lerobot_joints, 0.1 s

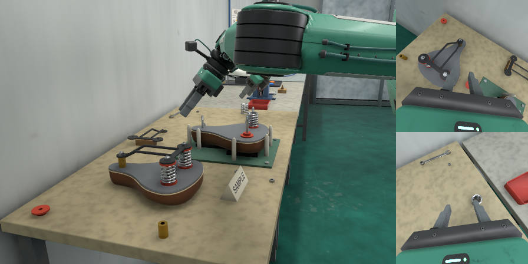R joints 88 69 -98 110 -132 61 69, 655 -422 104, 63 -16 -76, -25 -97 0, 56. L joints 100 41 -99 110 -123 90 99, 657 226 192, 56 31 -77, 48 -88 0, 32. Torso joints 593. Base. Camera 283 1029 414, 37 -88 -31, -93 -38 -3
{"right_j1.pos": 88.4, "right_j2.pos": 68.5, "right_j3.pos": -98.4, "right_j4.pos": 109.7, "right_j5.pos": -131.8, "right_j6.pos": 61.5, "right_j7.pos": 69.0, "right_grip.pos": 50, "left_j1.pos": 100.2, "left_j2.pos": 41.0, "left_j3.pos": -99.4, "left_j4.pos": 109.9, "left_j5.pos": -122.9, "left_j6.pos": 90.4, "left_j7.pos": 98.5, "left_grip.pos": 29, "t1.pos": 592.8, "forward.pos": 0.0, "left.pos": 0.0, "turn_left.pos": 0.0}

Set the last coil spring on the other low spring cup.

{"right_j1.pos": 86.4, "right_j2.pos": 69.1, "right_j3.pos": -98.0, "right_j4.pos": 104.9, "right_j5.pos": -132.1, "right_j6.pos": 59.6, "right_j7.pos": 68.9, "right_grip.pos": 50, "left_j1.pos": 100.2, "left_j2.pos": 41.0, "left_j3.pos": -99.4, "left_j4.pos": 109.9, "left_j5.pos": -122.9, "left_j6.pos": 90.4, "left_j7.pos": 98.5, "left_grip.pos": 29, "t1.pos": 592.7, "forward.pos": 0.1, "left.pos": -0.2, "turn_left.pos": 0.0}
